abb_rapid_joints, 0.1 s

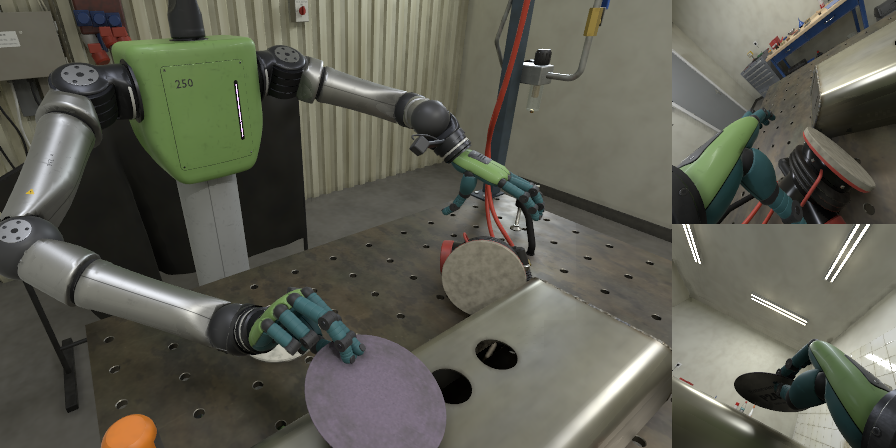R joints 60 31 -86 74 -77 -58 142, 749 -122 202, 97 21 -13, 13 2 99, 0, tips 15 39 124, 24 48 125, 7 50 124, -10 42 56, -22 42 51. L joints 59 54 -57 105 31 -78 64, 630 315 173, 20 5 -98, -92 -33 -21, 96, tips 15 37 106, 21 -130 107, 4 -130 108, -12 -131 105, -30 -124 84. Camera 1013 -330 544, -71 52 -47, 60 80 -2
T_ROB_R: MoveAbsJ [59.8,30.9,-86.4,73.8,-77.0,-58.1,141.9], vmax, fine, tool0;
T_ROB_R: g_MoveTo 0.0;
T_ROB_R: Set_thumb [15.4,38.9,123.7];
T_ROB_R: Set_index [24.4,48.4,125.2];
T_ROB_R: Set_middle [6.7,50.1,124.0];
T_ROB_R: Set_ring [-10.1,42.3,56.0];
T_ROB_R: Set_little [-22.0,42.3,50.9];
T_ROB_L: MoveAbsJ [58.5,53.8,-56.7,104.8,31.0,-77.5,64.4], vmax, fine, tool0;
T_ROB_L: g_MoveTo 96.0;
T_ROB_L: Set_thumb [14.6,36.7,105.9];
T_ROB_L: Set_index [21.3,-129.7,106.6];
T_ROB_L: Set_middle [3.8,-130.5,108.0];
T_ROB_L: Set_ring [-12.2,-130.7,104.6];
T_ROB_L: Set_little [-30.4,-124.4,84.3];

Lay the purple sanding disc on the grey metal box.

T_ROB_R: MoveAbsJ [59.0,29.2,-87.0,69.2,-79.2,-58.6,145.3], vmax, fine, tool0;
T_ROB_R: Set_thumb [19.5,70.5,107.3];
T_ROB_R: Set_index [18.3,31.4,116.7];
T_ROB_R: Set_middle [5.1,37.1,116.4];
T_ROB_R: Set_ring [-10.6,41.8,56.7];
T_ROB_R: Set_little [-21.4,41.5,51.5];
T_ROB_L: Set_thumb [15.3,37.0,105.7];
T_ROB_L: Set_index [20.9,-130.5,106.9];
T_ROB_L: Set_middle [3.9,-130.6,107.9];
T_ROB_L: Set_ring [-12.1,-130.8,104.5];
T_ROB_L: Set_little [-30.3,-125.2,83.6];
